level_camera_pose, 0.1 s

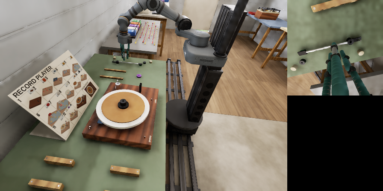R -131 591 1172, 0 100 0, -92 0 -39, 34. Base. Camera 651, 4 66 75, 100 -6 0
R467648543500600500408500461034 B500500500

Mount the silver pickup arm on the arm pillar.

R467649543500600500408500462034
